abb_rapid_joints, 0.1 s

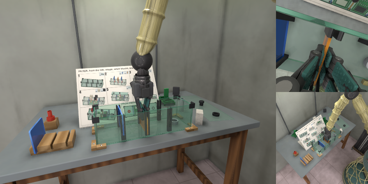R joints 147 21 -15 128 -34 -17 62, 528 -422 75, 1 -1 -100, -81 -59 0, 4. Torso joints 623. Base. Camera 337 138 341, 34 -90 -27, -94 -34 -3
MoveAbsJ [147.5,21.4,-15.2,128.4,-34.1,-16.6,62.3], vmax, fine, tool0;
g_MoveTo 4.5;
Set_torso [623.1];
Set_base [0.0,0.0,0.0];

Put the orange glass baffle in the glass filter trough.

MoveAbsJ [147.3,21.4,-15.2,128.3,-34.1,-16.5,62.3], vmax, fine, tool0;
g_MoveTo 16.5;
